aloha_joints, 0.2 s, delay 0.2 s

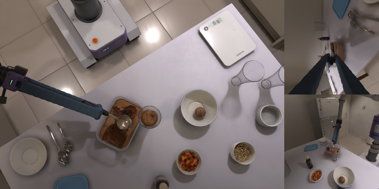R joints 48 67 104 91 67 -67, 769 -257 126, 73 56 -39, -45 -4 -89, 20. Torso joints 270. Camera 945 -158 985, -15 9 -98, 55 84 0
[0.836, 1.174, 1.814, 1.590, 1.162, -1.161, 0.10, 0.270]

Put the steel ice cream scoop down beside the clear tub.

[0.841, 1.204, 1.797, 1.592, 1.174, -1.177, 0.00, 0.270]
